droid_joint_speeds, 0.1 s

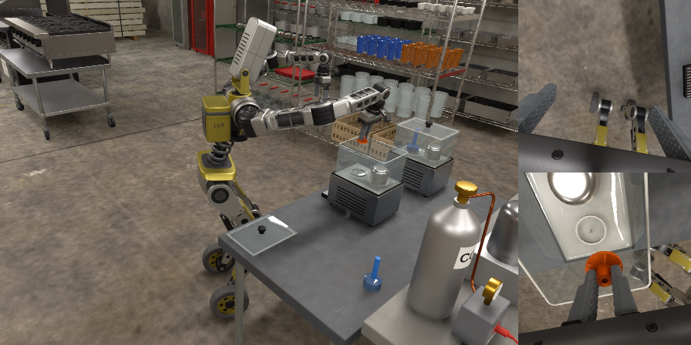R joints 114 39 -105 61 -63 100 86, 527 -273 357, -10 17 -98, -89 -47 1, 17. L joints 120 33 -107 73 114 -97 38, 513 207 380, 0 0 -100, 0 -100 0, 110. Torso joints 365. Base. Camera -296 -1702 998, 22 86 -47, 97 -23 4

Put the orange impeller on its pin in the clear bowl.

[-0.34, -0.03, -0.03, 0.09, -0.10, -0.44, 0.07, 0.92, 0.00, 0.00, 0.00, 0.00, 0.00, 0.00, 0.00, 0.00, 0.000, 0.000, 0.000, 0.00]
